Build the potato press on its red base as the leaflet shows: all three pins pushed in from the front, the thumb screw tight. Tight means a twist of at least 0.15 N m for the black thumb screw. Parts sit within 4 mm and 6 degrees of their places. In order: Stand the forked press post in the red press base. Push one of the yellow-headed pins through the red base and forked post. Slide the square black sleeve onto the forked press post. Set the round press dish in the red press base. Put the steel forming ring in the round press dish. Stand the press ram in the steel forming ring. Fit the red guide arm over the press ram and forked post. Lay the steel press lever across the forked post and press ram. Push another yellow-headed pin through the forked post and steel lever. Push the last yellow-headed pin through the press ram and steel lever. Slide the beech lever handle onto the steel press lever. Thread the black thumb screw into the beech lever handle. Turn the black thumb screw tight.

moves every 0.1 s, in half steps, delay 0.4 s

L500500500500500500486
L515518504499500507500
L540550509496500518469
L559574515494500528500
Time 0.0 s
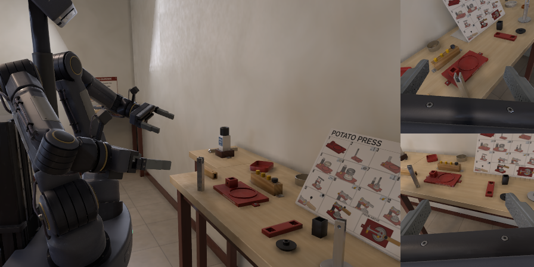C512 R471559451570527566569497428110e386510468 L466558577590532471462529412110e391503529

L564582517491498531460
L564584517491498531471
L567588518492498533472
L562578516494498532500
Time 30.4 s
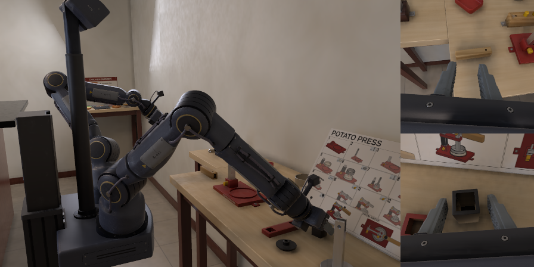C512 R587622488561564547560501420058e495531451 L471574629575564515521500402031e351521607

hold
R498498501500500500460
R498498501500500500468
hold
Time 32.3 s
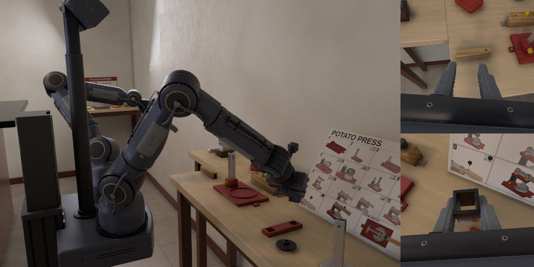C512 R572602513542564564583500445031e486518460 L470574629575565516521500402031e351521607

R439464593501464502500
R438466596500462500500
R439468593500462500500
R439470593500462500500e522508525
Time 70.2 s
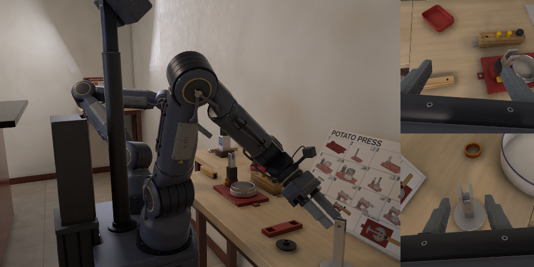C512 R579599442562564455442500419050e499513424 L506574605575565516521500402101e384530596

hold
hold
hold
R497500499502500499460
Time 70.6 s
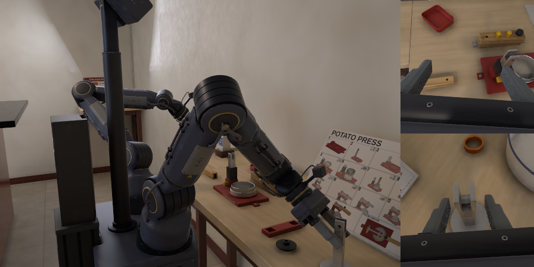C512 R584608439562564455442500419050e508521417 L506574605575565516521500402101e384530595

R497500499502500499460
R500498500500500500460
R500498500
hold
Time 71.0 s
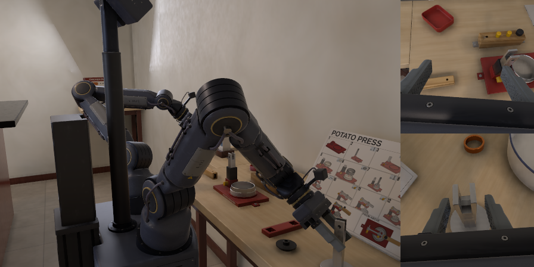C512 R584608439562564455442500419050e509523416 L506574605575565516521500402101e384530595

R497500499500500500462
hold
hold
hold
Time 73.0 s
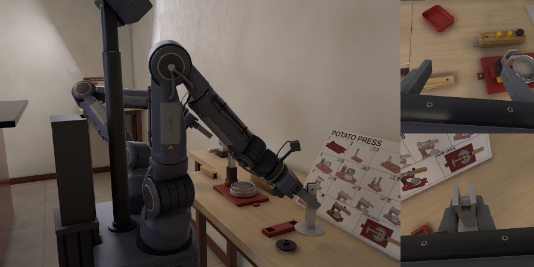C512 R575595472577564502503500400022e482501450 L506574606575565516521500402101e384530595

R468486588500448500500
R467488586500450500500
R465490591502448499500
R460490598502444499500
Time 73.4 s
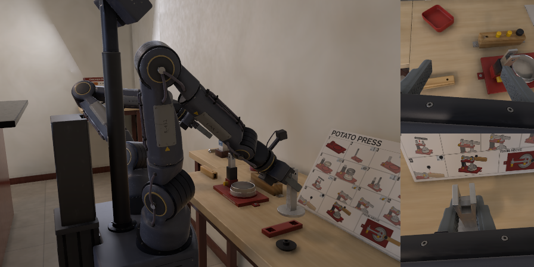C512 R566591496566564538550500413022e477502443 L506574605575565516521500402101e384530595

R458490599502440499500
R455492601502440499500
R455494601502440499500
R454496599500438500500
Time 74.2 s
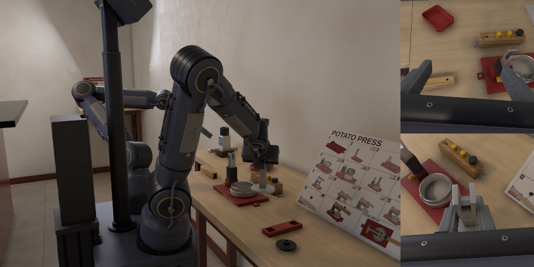C512 R550589535519564574597500475022e497506440 L506574605575564516521500402101e384530595

R463512573500452500500
R475528548502468499500
R487522522502484499500
R494508505
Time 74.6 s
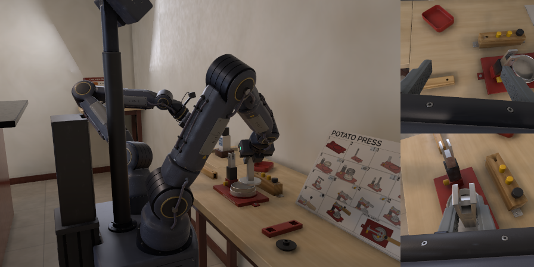C512 R541589556485564575598500520022e516511450 L506574605575565516521500402101e384530595

hold
hold
R499504498
R498510501
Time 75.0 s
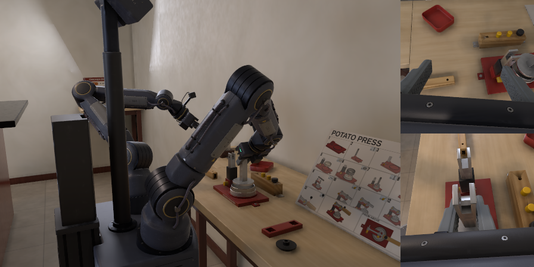C512 R536594566469564570592500540022e529517461 L506574606575565516521500402101e384530595

R498512501
R499510498
R498508496
R498506496
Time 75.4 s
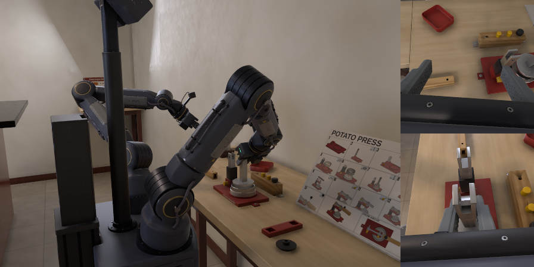C512 R536595566470564570592500540022e529517461 L506574606575565516521500402101e384530595

R499504498
hold
hold
hold
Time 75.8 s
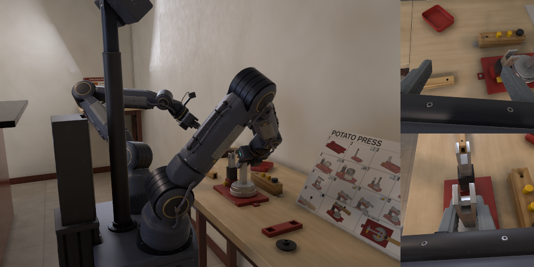C512 R536597566470564570592500540022e531519462 L506574606575565516521500402101e384530595

R498514496
R498530496
R499530498
R499516498
R496508497
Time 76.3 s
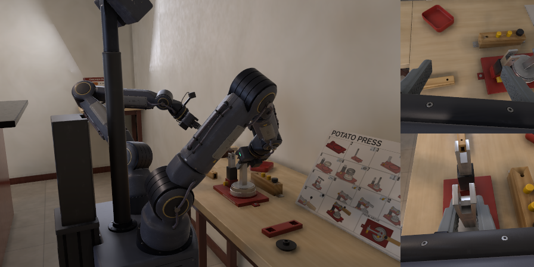C512 R536598566470564570592500540022e531519462 L506574606575565516521500402101e384530595

hold
hold
hold
R499500498498500501516
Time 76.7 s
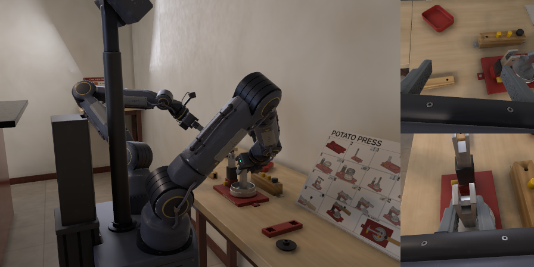C512 R536604566470564570592500540022e534522463 L506574606575565516521500402101e384530595

hold
hold
hold
hold
hold
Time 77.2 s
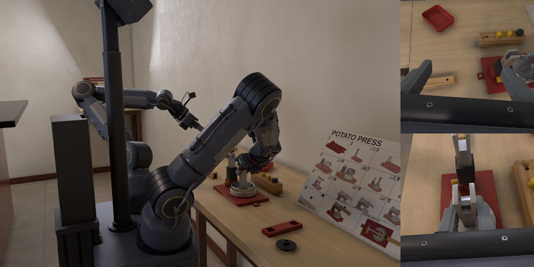C512 R536604566470564570592500540022e534521463 L506574606575565516521500402101e384530595

hold
hold
hold
hold
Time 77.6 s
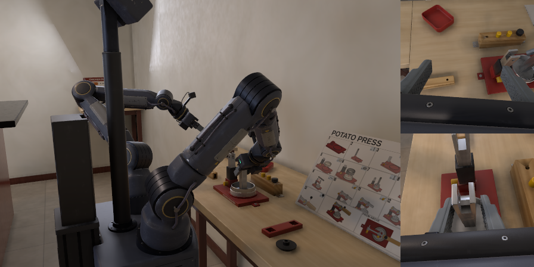C512 R536604566469565570592501540038e534522463 L506574606575565516521500402101e384530595

R507480479
R515462459
R519456448 L498498496
R520458447500502500500
R521460440500514500500
R522462428500526500500
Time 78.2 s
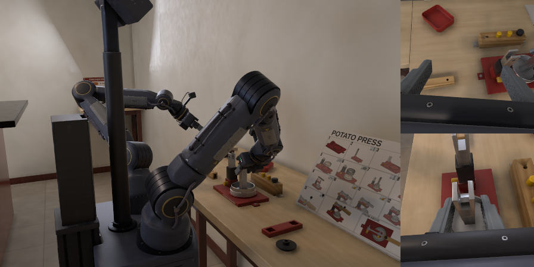C512 R538600562470565570592501539038e531519460 L506574606575565516521500402101e384530595

R523468417501540502500
R524472410500550500500
R526472404500556500500
R526472404500556500500
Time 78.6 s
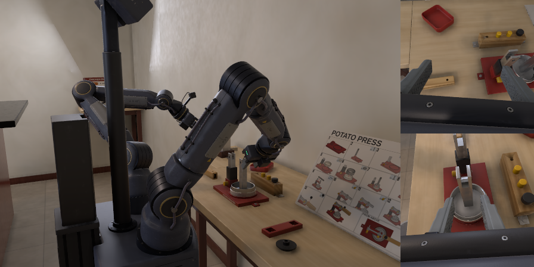C512 R542593551475565572595500532038e524515453 L506574606575565516521500402101e384530595

R526474404500554500500
R527474402500554500500
R526474400500554500500
R526474400498554501500
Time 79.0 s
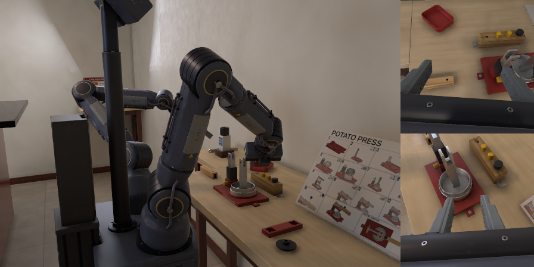C512 R548586531503564577600501495038e502507441 L506574605575565516521500402101e384530595

R526474400498556501500
R526476400500556500500
R523476403500550500500
R520478414498544501500
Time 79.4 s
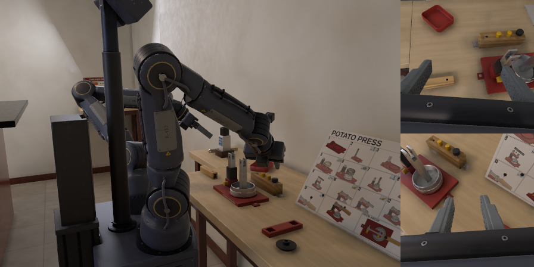C512 R554580507537564567587501451038e471504438 L506574605575565516521500402101e384530595

R512488449497528499500
R505496484
hold
hold
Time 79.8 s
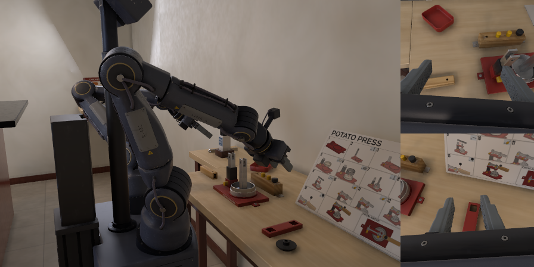C512 R559575486559564548562501422038e454505445 L506574605575565516521500402101e384530595

B499500500
B492503499
B478509498
R493498499500500500500 B464516498
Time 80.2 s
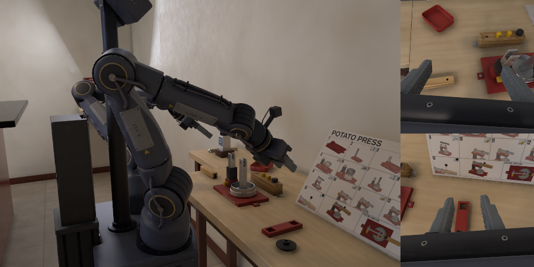C512 R559574484562564545559500419038e452505447 L506574605575565516521500402101e384530595

B455519498
B453520497
B455519497
B465515497
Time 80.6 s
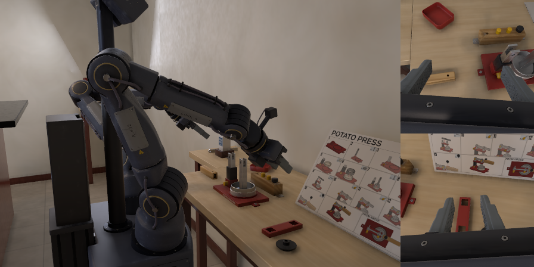C512 R554575484562565545559500419038e448505447 L500574605574565516520500402101e380530595

B477510498
hold
hold
hold
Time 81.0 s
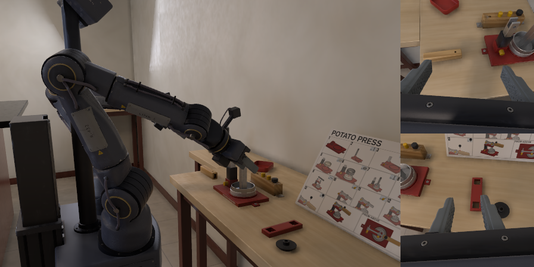C512 R529574482562564544558500419038e422505446 L476574604575564515520500402101e355530596

hold
hold
hold
hold
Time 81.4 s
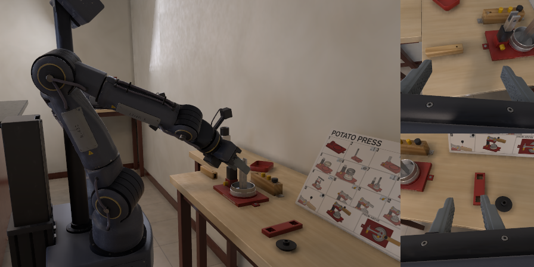C512 R528575482562565544558500418038e420505446 L476574604575565515519500402101e353530596

R519528506494500501506
R537560515488498504517
R547582521488498504500
R547582521488500504500
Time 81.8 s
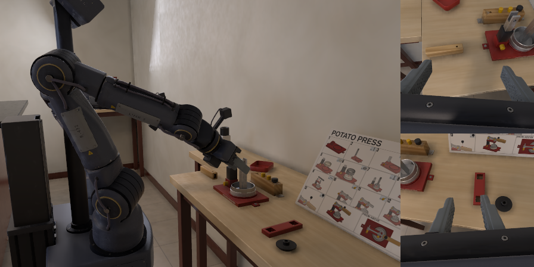C512 R527574482562564544558500418038e420505446 L475574604575564515519500402101e353530596

R530554514
Re528498506
Re499494521
R497498499500500500500e496494522
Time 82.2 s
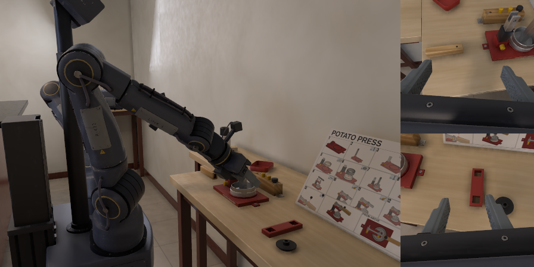C512 R536590487560570539559495419055e442502442 L475574604575564515519500402101e353530596

Re497496521
Re496496522
Re497496526
Re497494530
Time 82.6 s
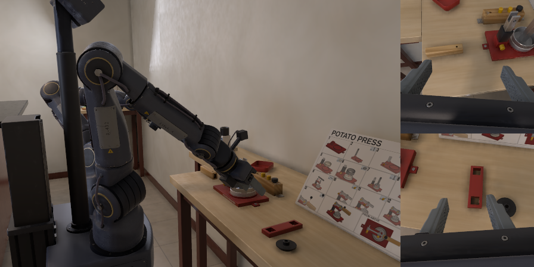C512 R537592487560570538559494419055e445502443 L475574604575564515519500402101e353529596

Re496494533
Re497496539
R502506499502500499509e505498529
R510516502504504498500e527502487
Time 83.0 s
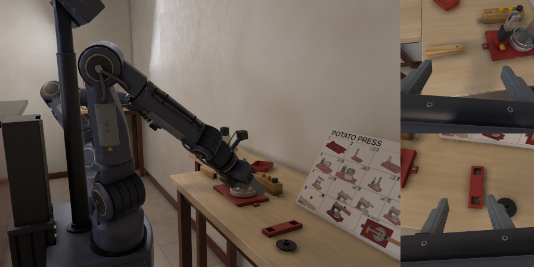C512 R537592487560570538559494419055e444501448 L475574604575565515519500402101e353530596

R517526503504506500500
R516538501504506503500
R516532501504506500500
R519522502506508495500e561550389
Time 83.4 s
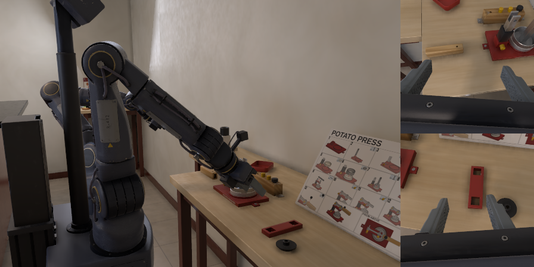C512 R538594488561570539558495419055e446500454 L475574604575565515519500402101e353530596

R519532497506512495500
R520546486509516496500
R515538486507512496500
R507516492
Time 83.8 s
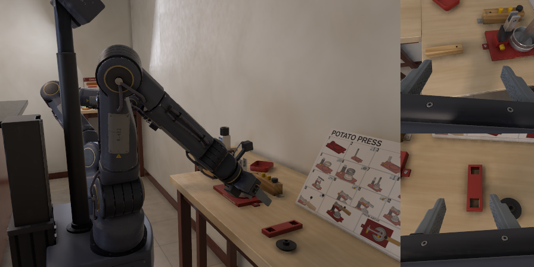C512 R542600488562569538554497416064e456505437 L475574604575565515519500402101e353530596

hold
hold
hold
hold
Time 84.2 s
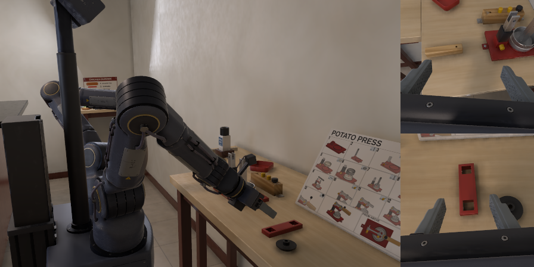C512 R546607486567565536547500412064e471521414 L475574604575565515519500402101e353530596

R510524506502502499500
R521552512
R528564515
R525556514
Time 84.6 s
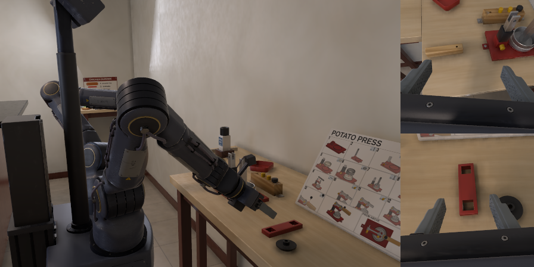C512 R545607486568565536547500412064e472522413 L475574604575565515519500402101e353530596

R521546514
R517532512
R510516506
hold
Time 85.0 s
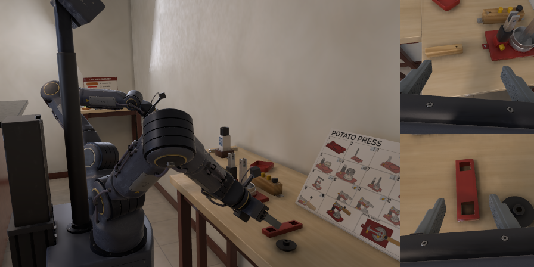C512 R550618489568564536546501411064e484535407 L475574604575565515519500402101e353530596

hold
R497498499500500500460
R497498499500500500460
R497500499500500500460
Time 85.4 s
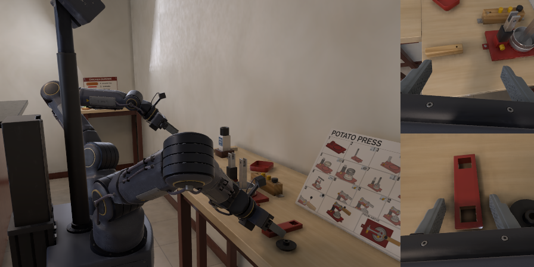C512 R554624491568564536546500411064e493546406 L475574604575565515519500402101e353530596

hold
R500498500500500500460
R500498500500500500462
hold
R497498499
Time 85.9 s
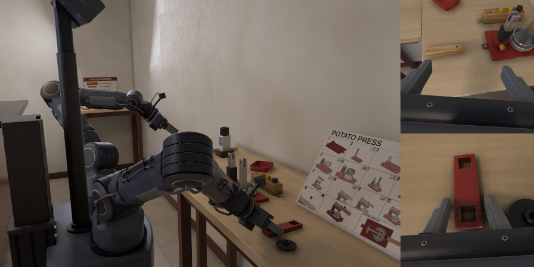C512 R553624491568564535546500411038e493546406 L475574604575565515519500402101e353530596

hold
hold
hold
hold
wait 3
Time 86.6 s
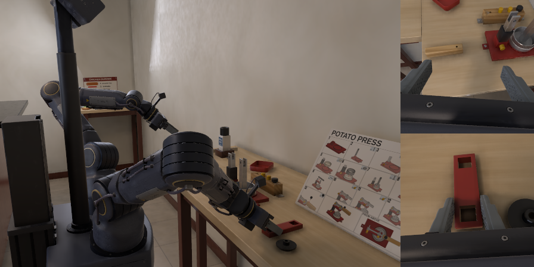C512 R553624491568564535546500411038e493546406 L475574604575565515519500402101e353530596

R498496501
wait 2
R497498499
hold
R498494501
R494472505499496498500
R485448514499488498500
R464442536500472500500
R445446559502454499500
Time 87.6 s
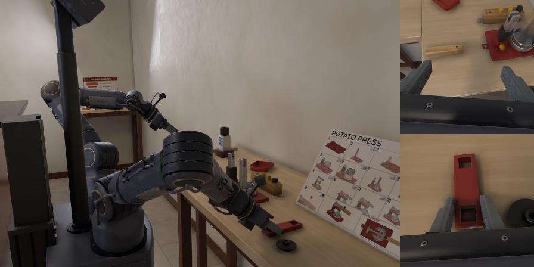C512 R553624491568564535546500411038e493545406 L475574604575565515519500402101e353530596

R432450570502444499500
R433454572500442500500
R434452578500440500500
R442448576502442499500
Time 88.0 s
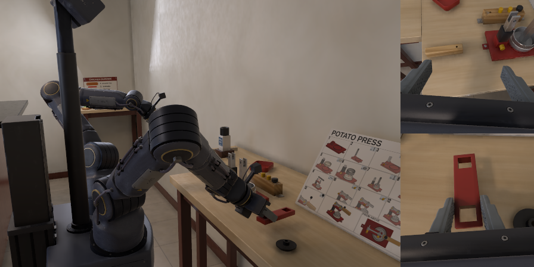C512 R548614496562564545559500419038e487534410 L475574604575565515519500402101e353530596

R453446575502442499500
R462446575500440500500
R473448576500440500500
R481446579500440500500
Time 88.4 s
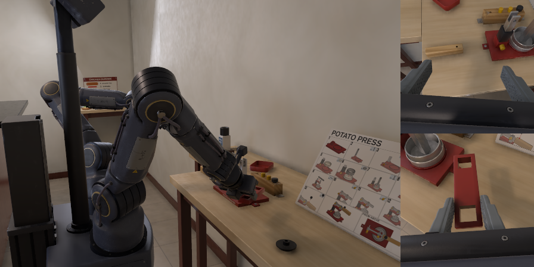C512 R534604513537564567587500451038e477517424 L475574604575565515520500402101e353530596

R491446581500442500500
R498446577500446500500
R501452569500450500500
R502462553502460499500e563536540
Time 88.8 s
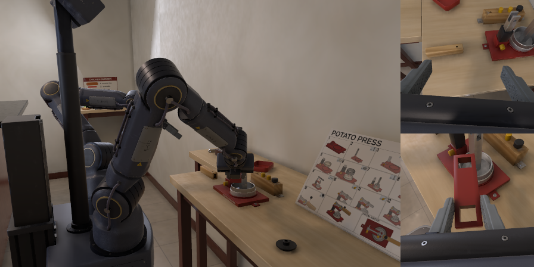C512 R526591532500564577600500500038e482514436 L475574604575565515520500402101e353530596

R501476529503478501500
R499490507
hold
R497498499
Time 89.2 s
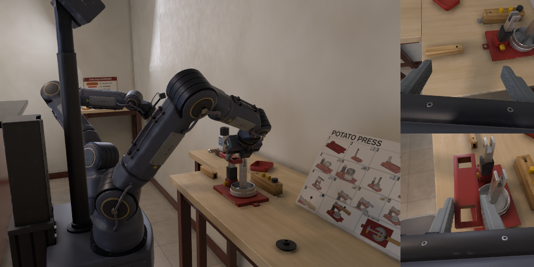C512 R527582545474565571594500534038e494518444 L475574604575565515520500402101e353530596

R500498504
R512500528
R524500553
R533502571
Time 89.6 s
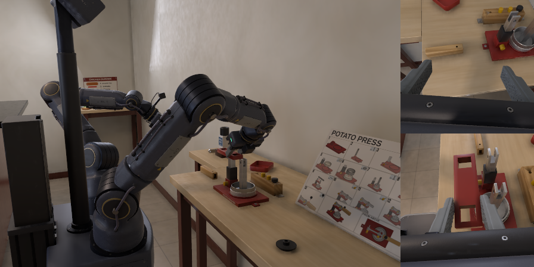C512 R527580548470564570592500539038e499522446 L475574604575565515519500402101e353530596

R533504575499502498500
R524512557
R514518533
R506514513
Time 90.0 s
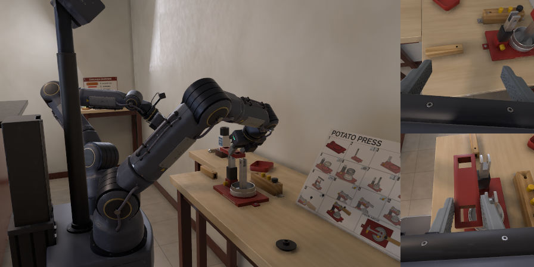C512 R532581558469564570592501540038e505526455 L475574604575565515520500402101e353530596

hold
hold
hold
R499498498
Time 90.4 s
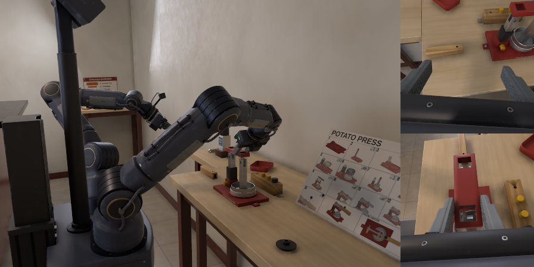C512 R536584567470565570592500539038e509529462 L475574604575565515519500402101e353530596

hold
R498502496501500502500
R500506496
R500512496501498502500
R498512496
R499508498
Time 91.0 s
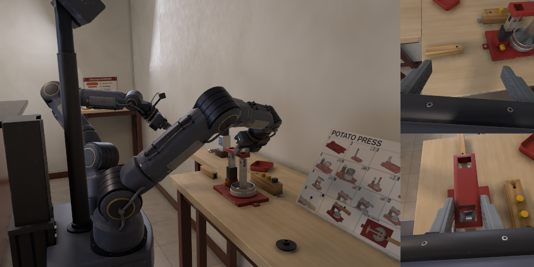C512 R536584567471565570592500539038e509530463 L475574604575565515519500402101e353530596

hold
R499500498
hold
hold
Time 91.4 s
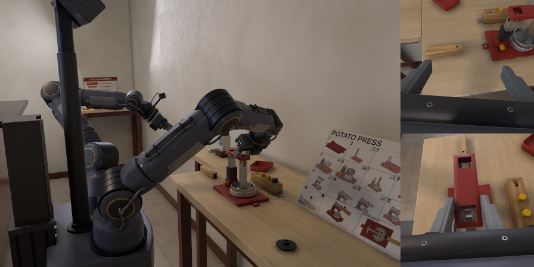C512 R536587567469565570592501540038e510531463 L475574604575565515519500402101e353530596

hold
hold
R498498496
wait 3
R497518499
R497538499
R499546498
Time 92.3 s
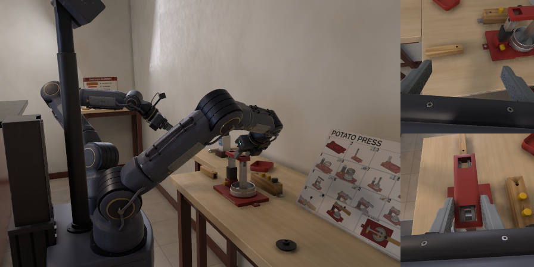C512 R536588566469565570592501539038e510531463 L475574604575565515519500402101e353530596

R499542498
R498534496
R498524496e513518496
R499510498e509512496
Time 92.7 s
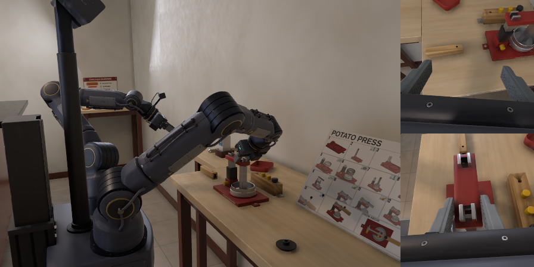C512 R536593567469565570592501540038e512533463 L475574604575565515519500402101e353530596

hold
R499500498500500500500
hold
R499500498500500500516
